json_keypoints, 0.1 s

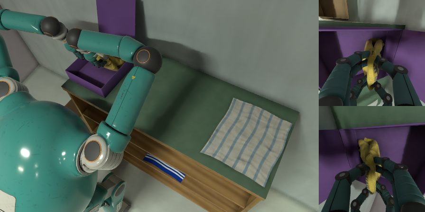R 467 96 955, 45 10 -89, -89 -1 -45, 5, tips 0 -11 144, 12 10 145, -12 11 146. L 468 181 955, 44 -11 -89, 89 0 45, 5, tips 0 11 145, 12 -11 146, -12 -11 146. Base. Camera -45 -585 1758, 44 34 -83, 54 -84 -6
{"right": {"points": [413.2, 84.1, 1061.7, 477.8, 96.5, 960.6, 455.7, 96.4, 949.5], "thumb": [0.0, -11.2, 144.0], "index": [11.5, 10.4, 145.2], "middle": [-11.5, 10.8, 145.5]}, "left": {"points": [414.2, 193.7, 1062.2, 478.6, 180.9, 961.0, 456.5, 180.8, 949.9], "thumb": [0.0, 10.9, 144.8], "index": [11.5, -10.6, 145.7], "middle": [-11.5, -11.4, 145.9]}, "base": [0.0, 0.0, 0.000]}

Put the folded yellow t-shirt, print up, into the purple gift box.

{"right": {"points": [411.9, 85.0, 1058.7, 472.6, 96.6, 955.3, 454.6, 96.4, 946.7], "thumb": [0.0, -0.5, 139.2], "index": [11.5, 2.8, 142.3], "middle": [-11.5, 2.4, 142.4]}, "left": {"points": [411.6, 193.9, 1057.8, 472.4, 181.1, 954.7, 454.4, 181.0, 946.0], "thumb": [0.0, -1.2, 139.4], "index": [11.5, -1.1, 141.8], "middle": [-11.5, -2.3, 142.4]}, "base": [0.0, -0.1, 0.000]}
